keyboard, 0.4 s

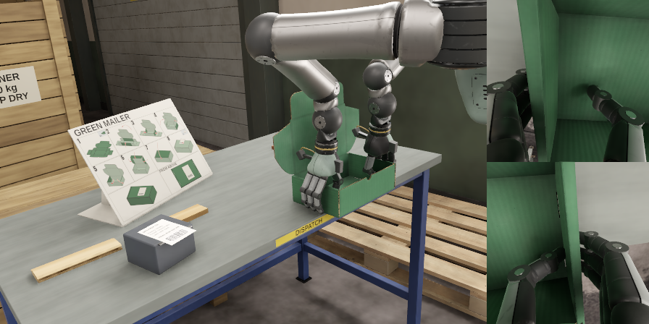R 361 509 1260, 1 98 22, 77 -15 62, 4, tips 0 -10 141, 23 11 145, 0 11 144, -23 11 144. L 180 520 1121, -5 100 4, 78 1 63, 56, tips 0 36 145, 23 -37 146, 0 -38 147, -23 -37 146. Base. Camera 541, -3 33 94, 100 8 0

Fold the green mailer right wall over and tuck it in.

R> d3 r2 w1 k7 q2 j9 x3 thumb 0 2 0 index 0 -1 0 middle 0 -1 0 ring 0 -1 0 L> z3 thumb 0 3 0
